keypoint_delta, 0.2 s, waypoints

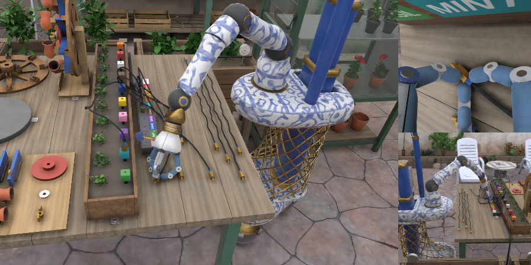R -58 797 742, -20 81 -55, 26 59 77, 13, tips 0 -15 133, 13 8 133, -12 7 133. Base. Camera 805, 6 63 77, 100 -9 0

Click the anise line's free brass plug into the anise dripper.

R500496500503507510496492490t500504498i495497497m503498497 B500500500
